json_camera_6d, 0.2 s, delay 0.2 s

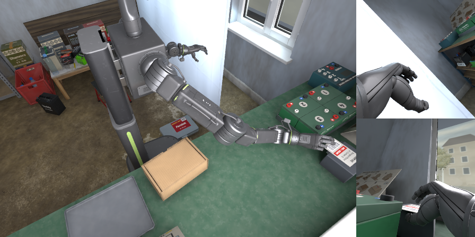R 621 97 872, 93 24 27, 29 -7 -95, 34, tips 13 16 105, 20 63 105, 5 63 106, -8 34 56, -18 33 50. L 152 -396 1332, 61 39 69, -74 58 33, 58, tips 13 -4 104, 17 -75 106, 3 -75 105, -10 -75 102, -23 -77 91. Base. Camera 1616, -8 -65 -75
{"right": {"position": [0.621, 0.097, 0.872], "rotation": [0.212, -0.968, 0.137, 0.290, -0.072, -0.954], "gripper": 0.034, "thumb": [0.013, 0.016, 0.105], "index": [0.020, 0.063, 0.105], "middle": [0.005, 0.063, 0.106], "ring": [-0.008, 0.034, 0.056], "little": [-0.018, 0.033, 0.050]}, "left": {"position": [0.152, -0.396, 1.332], "rotation": [0.271, 0.716, -0.643, -0.744, 0.580, 0.332], "gripper": 0.058, "thumb": [0.013, -0.004, 0.104], "index": [0.017, -0.075, 0.106], "middle": [0.003, -0.075, 0.105], "ring": [-0.010, -0.075, 0.102], "little": [-0.023, -0.077, 0.091]}, "base": [0.000, 0.000, 0.000]}

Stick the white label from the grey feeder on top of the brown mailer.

{"right": {"position": [0.642, 0.101, 0.872], "rotation": [0.213, -0.967, 0.136, 0.291, -0.070, -0.954], "gripper": 0.034, "thumb": [0.013, 0.016, 0.105], "index": [0.020, 0.062, 0.106], "middle": [0.005, 0.063, 0.106], "ring": [-0.008, 0.033, 0.056], "little": [-0.018, 0.033, 0.051]}, "left": {"position": [0.151, -0.396, 1.332], "rotation": [0.270, 0.716, -0.644, -0.743, 0.580, 0.333], "gripper": 0.058, "thumb": [0.013, -0.005, 0.104], "index": [0.017, -0.075, 0.106], "middle": [0.003, -0.075, 0.105], "ring": [-0.010, -0.075, 0.102], "little": [-0.023, -0.077, 0.092]}, "base": [0.000, 0.000, 0.000]}
